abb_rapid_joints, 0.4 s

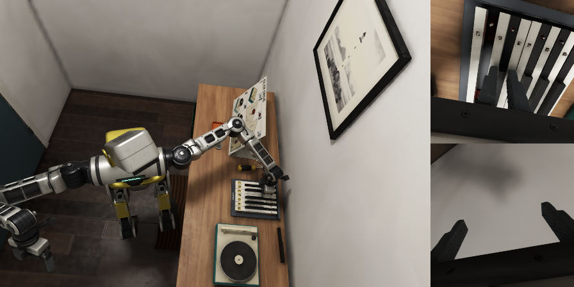R joints 111 78 -70 126 -86 111 -101, 357 -343 315, 40 -15 -91, 53 84 9, 110. L joints 82 116 -94 91 -87 78 48, 186 638 69, 0 1 -100, 96 -28 0, 15. Torso joints 388. Base. Camera 607 116 1404, -48 21 -85, 23 97 11
T_ROB_R: MoveAbsJ [110.6,77.6,-69.8,125.7,-86.5,110.9,-101.5], vmax, fine, tool0;
T_ROB_R: g_MoveTo 110.0;
T_ROB_L: MoveAbsJ [81.5,115.9,-94.5,91.2,-86.7,77.7,48.3], vmax, fine, tool0;
T_ROB_L: g_MoveTo 15.3;
Set_torso [388.2];
Set_base [0.0,0.0,0.0];

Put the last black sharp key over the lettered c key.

T_ROB_L: MoveAbsJ [78.7,106.2,-86.8,88.8,-90.1,84.8,37.8], vmax, fine, tool0;
T_ROB_L: g_MoveTo 21.3;
Set_base [-0.3,0.0,0.0];
